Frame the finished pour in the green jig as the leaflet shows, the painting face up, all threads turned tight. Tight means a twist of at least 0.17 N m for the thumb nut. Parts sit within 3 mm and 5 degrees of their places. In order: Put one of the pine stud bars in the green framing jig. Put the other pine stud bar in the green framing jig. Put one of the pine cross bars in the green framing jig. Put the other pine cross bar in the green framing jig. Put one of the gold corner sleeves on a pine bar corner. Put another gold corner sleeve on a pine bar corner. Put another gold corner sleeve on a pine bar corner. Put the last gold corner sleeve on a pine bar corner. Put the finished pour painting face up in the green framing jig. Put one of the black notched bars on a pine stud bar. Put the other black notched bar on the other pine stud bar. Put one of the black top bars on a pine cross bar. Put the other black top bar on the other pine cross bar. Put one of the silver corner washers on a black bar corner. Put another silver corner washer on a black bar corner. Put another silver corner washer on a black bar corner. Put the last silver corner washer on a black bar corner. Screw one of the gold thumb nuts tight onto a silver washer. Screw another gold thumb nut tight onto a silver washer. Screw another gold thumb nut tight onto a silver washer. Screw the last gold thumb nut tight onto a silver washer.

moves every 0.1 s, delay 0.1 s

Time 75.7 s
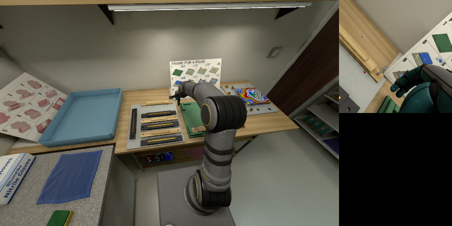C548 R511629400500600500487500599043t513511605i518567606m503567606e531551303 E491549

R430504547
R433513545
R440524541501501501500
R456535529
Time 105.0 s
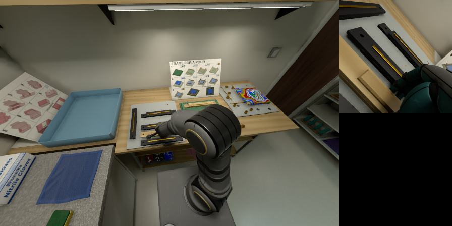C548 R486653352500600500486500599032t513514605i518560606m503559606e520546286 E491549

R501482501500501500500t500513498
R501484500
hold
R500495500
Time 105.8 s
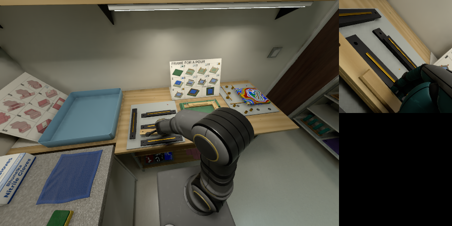C548 R486648352500600500487500599032t513514605i517560606m503559606e524544283 E491549

R501485501t499511499i499496500
R502469501500502500500t500514498i500496499
R507450504500512500500
R514439507500525500500
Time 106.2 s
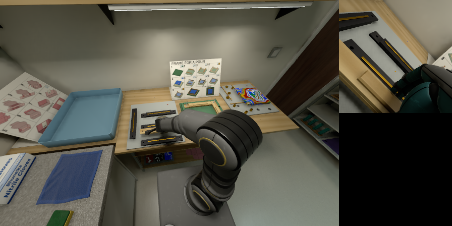C548 R486640353500600501490499600031t512516605i517560606m503560606e528543278 E491549

R527445513499535500500
R539459519499541500500
R548478524499544500500
R552491527500545500500
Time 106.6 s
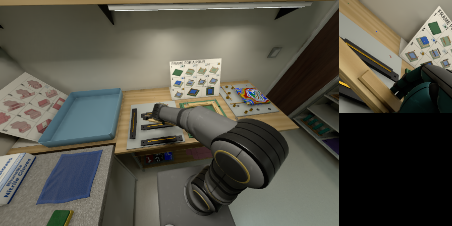C548 R496625358500600500531500595031t513516605i517561606m503560606e531542275 E491549

R553499528500545500500
R553502528500545500500
R554503528500545500500
R555504529500544500500
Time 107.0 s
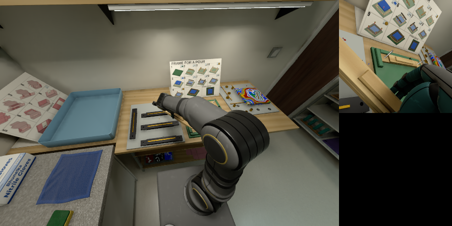C548 R511625365499600500569501572031t513516605i517561606m503560606e528543280 E491549

R559505531500544499500
R560505532500542499500
R557504530500536499500
R549503525500527500500
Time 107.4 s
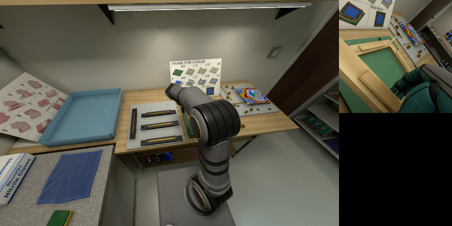C548 R530627375499600500595501532031t513516605i517561606m503560606e524547293 E491549

R533502516501516500500
hold
R506500503
hold
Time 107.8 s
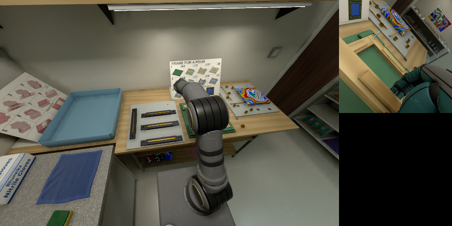C548 R540627380499600500599501513031t513516605i517561606m503560606e523551301 E491549

hold
hold
R498508504500499499500
R496517507501499498500
R494525510502498497500e487511514
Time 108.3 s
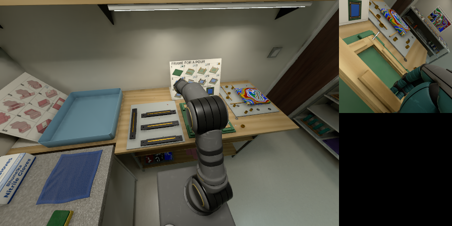C548 R540628381500600500599500514031t513516605i517561606m503560606e523551302 E491549

R494528511502498497500
R495524510502498497500
R496519508
R498513505501499499500
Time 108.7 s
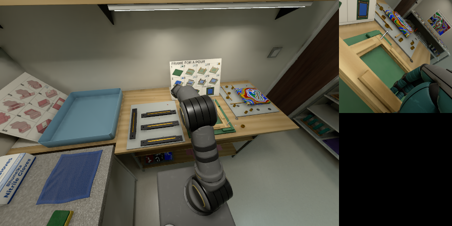C548 R538637384503600502599496515031t513516605i517561606m503560606e519555306 E491549

R500509503
R501507501
R501507500
R501512500
